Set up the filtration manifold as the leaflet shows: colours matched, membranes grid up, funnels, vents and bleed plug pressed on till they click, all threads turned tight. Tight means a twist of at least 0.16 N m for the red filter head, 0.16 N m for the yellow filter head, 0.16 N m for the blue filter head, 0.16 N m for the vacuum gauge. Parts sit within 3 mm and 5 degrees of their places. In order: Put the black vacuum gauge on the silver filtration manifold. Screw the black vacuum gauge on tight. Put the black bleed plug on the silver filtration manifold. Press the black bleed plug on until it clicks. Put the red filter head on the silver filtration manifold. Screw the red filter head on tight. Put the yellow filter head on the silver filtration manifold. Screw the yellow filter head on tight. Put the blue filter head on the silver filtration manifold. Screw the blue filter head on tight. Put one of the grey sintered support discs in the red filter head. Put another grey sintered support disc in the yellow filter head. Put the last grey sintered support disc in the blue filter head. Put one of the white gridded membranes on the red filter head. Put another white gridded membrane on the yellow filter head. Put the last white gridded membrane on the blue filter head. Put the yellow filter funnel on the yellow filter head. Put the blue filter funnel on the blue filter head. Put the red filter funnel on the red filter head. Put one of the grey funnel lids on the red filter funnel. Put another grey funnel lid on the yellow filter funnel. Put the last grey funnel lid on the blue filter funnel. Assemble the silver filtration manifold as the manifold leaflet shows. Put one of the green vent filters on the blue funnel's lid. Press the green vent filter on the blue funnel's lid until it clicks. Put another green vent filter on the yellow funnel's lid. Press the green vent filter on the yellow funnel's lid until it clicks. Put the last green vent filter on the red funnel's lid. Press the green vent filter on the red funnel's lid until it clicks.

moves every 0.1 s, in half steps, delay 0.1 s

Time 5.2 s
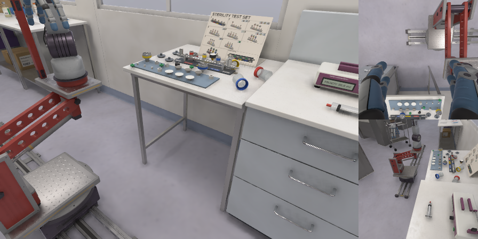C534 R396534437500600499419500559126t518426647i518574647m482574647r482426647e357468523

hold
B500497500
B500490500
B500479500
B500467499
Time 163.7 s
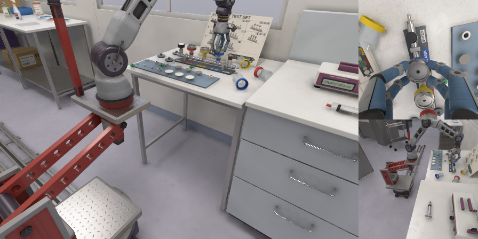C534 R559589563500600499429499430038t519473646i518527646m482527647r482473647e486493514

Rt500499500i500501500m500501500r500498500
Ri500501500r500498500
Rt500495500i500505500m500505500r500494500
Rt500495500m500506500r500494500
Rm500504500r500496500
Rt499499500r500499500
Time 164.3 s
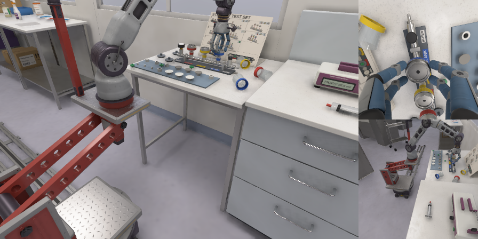C534 R559589563500600499429499430048t519468646i518532646m482532647r482467647e486493514

R500500500500474500500
R498500500500426500500
R498500502500388500500
R500498500502374500500
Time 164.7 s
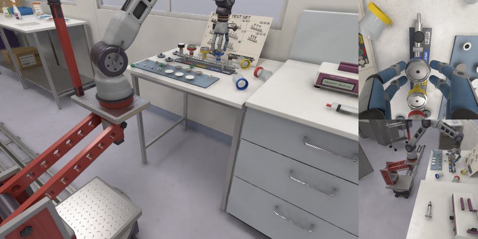C534 R559589563500600499464499407048t518468646i518532646m482532647r482467647e486493514

R500500500502372500500
R500500498502370500500
R500500500500370500500
R500500500500370500500
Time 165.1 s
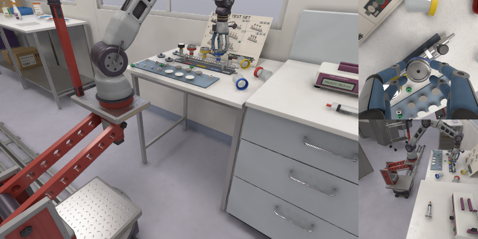C534 R559589563501600499550499413048t518468646i518532646m482532647r482467647e485493514

R500500500500372500500
R500500500502372500500
R500500500502370500500
R500500500502370500500
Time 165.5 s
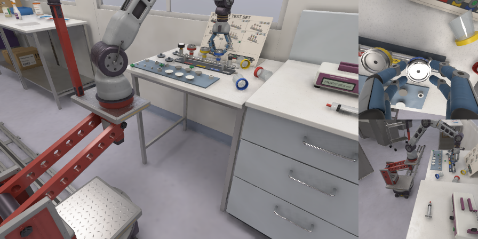C534 R559589563501600500599499485048t518468646i518532646m482532647r482467647e485492514

R500500500500370500500
R500500500500372500500
R500500500502372500500
R500500500502372500500
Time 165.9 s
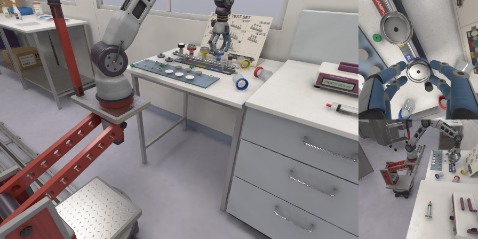C534 R559589563501600501574499567048t518468646i518532646m482532647r482467647e485492514

R500500500502370500500
R500500502500370500500
R502500500500370500500
R500500500500370500500
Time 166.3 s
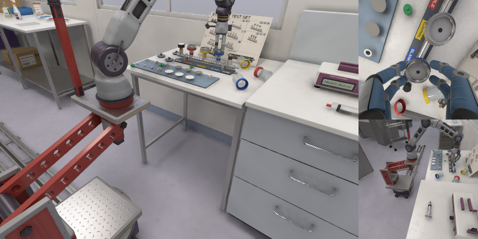C534 R559589563500600501482499598048t518468646i518532646m482532647r482467647e485493514

R500500500502372500500
R500500500502372500500
R500500500500398500500
R500500500500444500500
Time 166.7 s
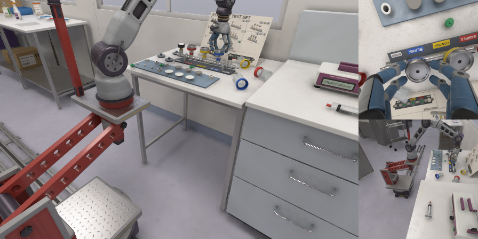C534 R559589563499600501422499562048t518468646i518532646m482532647r482467647e486493514

hold
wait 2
Rt500501500i500498500m500498500r500502500
Rt500504500i500495500m500495500r500505500
Rm500495500
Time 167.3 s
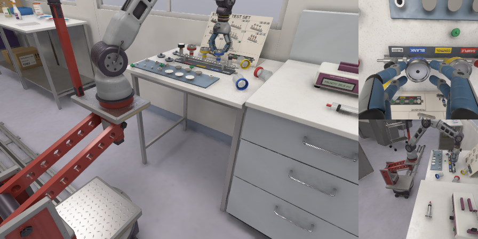C534 R559589563499600501417499556047t518468646i518532646m482532647r482468647e486493514

Rt500504500i500495500m500495500r500505500
Rt500504500i500495500m500495500r500505500
Rt500504500i500495500m500495500r500505500
Rt500499500i500500501m500498500r500501500
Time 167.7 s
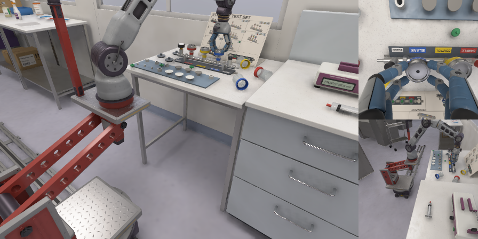C534 R559589563499600501417499556037t518473646i518526647m482525647r482473647e486493514

Rt500504499i500493498m500492498r500508498
Rt500510497i500485495m500485495r500515495
Rt500513496i500482494m500483494r500518494
R500500500500508500500t500509498i500487496m500486496r500515496
R500500500500546500500
R500500500498588500500
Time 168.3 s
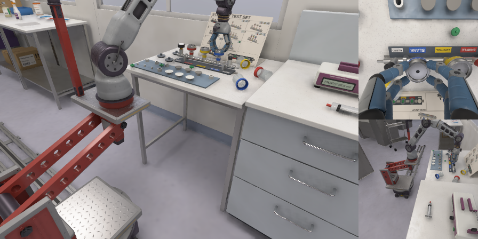C534 R559589563499600501424499565035t519474646i518525646m482525647r482474647e486493514

R500500500498612500500
R500502500498616500500t500510497i500485495m500484495r500517495
R500502500500618500500t500512497i500483495m500482494r500519494
R500502500498620500500t500513496i500481494m500480493r500521493
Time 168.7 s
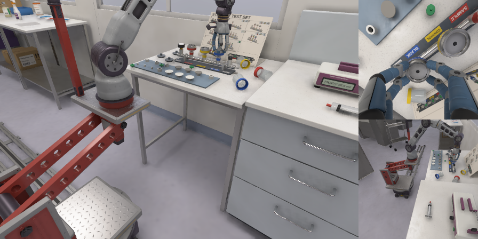C534 R560589563500600501493499600035t519474646i518525646m482525647r482474647e485493514

R500500500498620502500
R500502500498618502500
R500502500500618500500
R500502500498618500500
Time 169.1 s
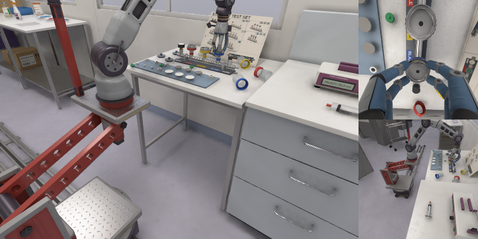C534 R560589563501600501568498573034t519474646i518525646m482525646r482474647e485492514

R500502500498618502500
R500502500498618502500
R498502500498620500500
R498502500498620500500
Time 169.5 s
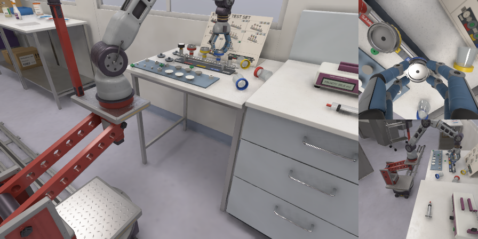C534 R560589563502600500600498500034t519475646i518525646m482525647r482474647e485492514

R500500500500620502500
R500500500500618502500
R500500500500618502500
R500502500500618500500
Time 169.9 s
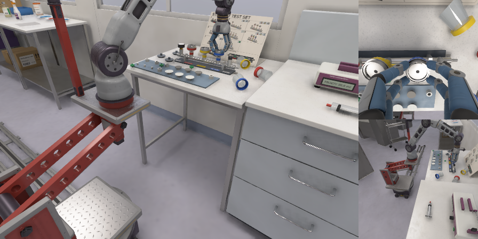C534 R560589563501600499568498427034t519475646i518525646m482525647r482474647e485493514

R500500500500620500500
R500500502500618500500
R500500502500618502500
R500500500500618502500
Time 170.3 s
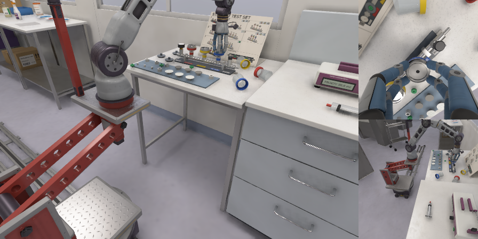C534 R559589563500600499493499400034t519475646i518525646m482525647r482474647e486493514

R500500500500620500500
R500500500498612500500
R500500500500574500500
Rt499512496i501480493m501480493r501521493
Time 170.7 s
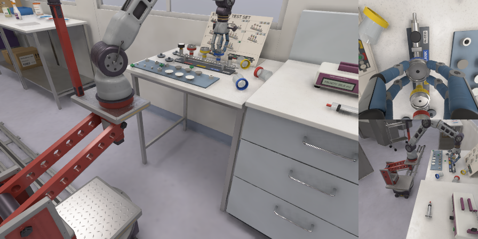C534 R559589563499600499429499429034t519475646i518525646m482525647r482474647e486493514

R500500500500506500500
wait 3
Rt500506498i501490497m501490497r501511497
Rt500501500i500499500m500499500r500501500
Rt500499500i500501500m500501500r500499500
Rm500501500
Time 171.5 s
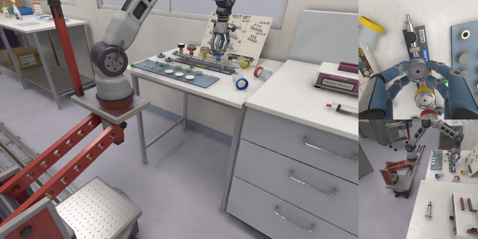C534 R559589563499600499428499431038t519472646i518527647m482527647r482472647e486493514

Rt500499500i500501500m500501500r500499500
Rt500499500i500501500m500501500r500499500
Rt500495500i500506500m500506500r500495500
Rt500494500m500507500r500494500
Rt500496500m500505500r500496500
Ri500502500
R500500500500472500500
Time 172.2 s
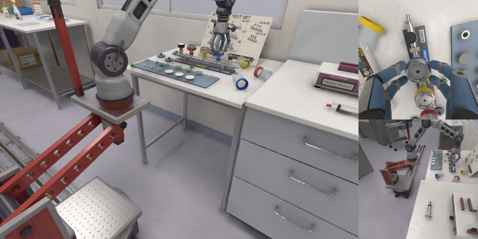C534 R559589563499600499428499431049t519467646i518532647m482532647r482467647e486493514

R500500502500426500500
R500500502502388500500
R500500500502374500500
R500500498502370500500
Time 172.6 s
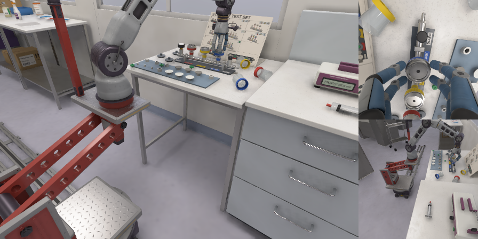C534 R559589563500600499473499404049t519467646i518532647m482532647r482467647e486493514

R500500500500370500500
R500500500502370500500
R500500500502372500500
R500500498502372500500
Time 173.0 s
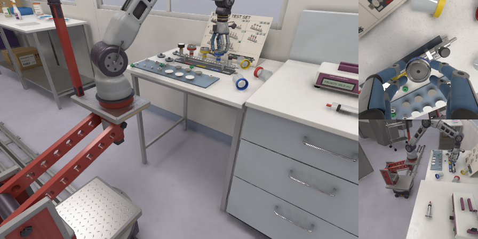C534 R559589563501600499567499426049t519467646i518532647m482532647r482467647e485493514

R500502500500370500500
R500500500502370500500
R500500500502372500500
R500500500502372500500
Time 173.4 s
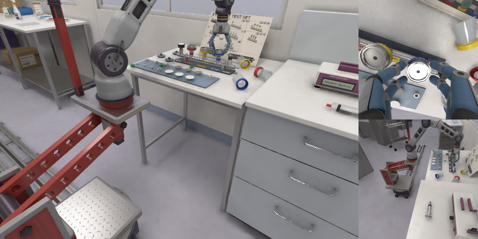C534 R559589563501600500600499495049t519467646i518532647m482532647r482467647e485493514

R500502500502370500500
R500500500502370500500
R500500500500372500500
R500500502500372500500
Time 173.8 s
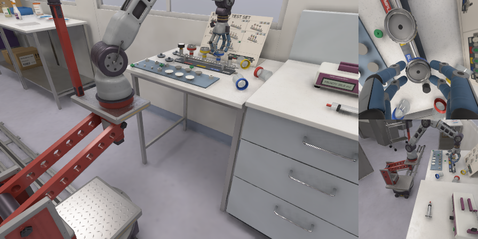C534 R559589563501600501567499575049t519467646i518532647m482532647r482467647e485493514

R500500502502370500500
R500500500502370500500
R500500500502370500500
R500500500500398500500
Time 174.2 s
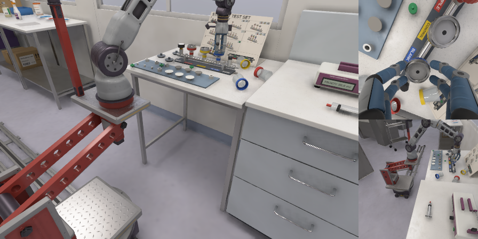C534 R559589563500600501484499599049t519467646i518532647m482532647r482467647e486493514

R500500500500446500500
R500500500500484500500
hold
hold
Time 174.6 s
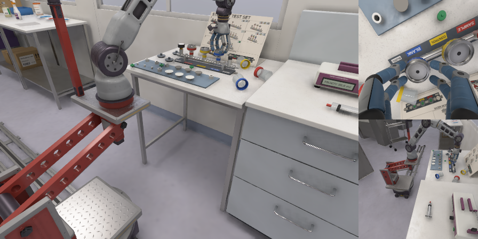C534 R559589563499600501451499587049t519467646i518532647m482532647r482467647e486493514

Rt500501500i500498500m500498500r500502500
Rt500505500i500495500m500494500r500505500
hold
Rt500504500i500495500m500494500r500505500
Rt500504500i500495500m500494500r500506500
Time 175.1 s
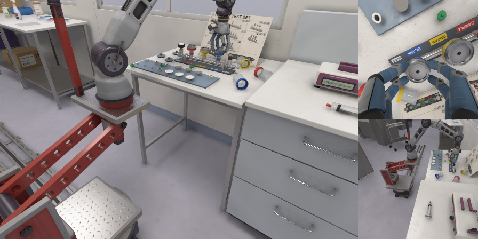C534 R559589563499600501451499587040t519472646i518528647m482527647r482471647e486493514

Rt500505500i500495500m500494500r500501500
Rt500501500i500498500m500497499r500503499
Rt500505499i500491498m500490497r500510497
Rt499510497i500484495m500483494r500518495
Ri500486495m500485495r500516495
R500500500500508500500
R500500500500548500500t500509497i500487496m500485495
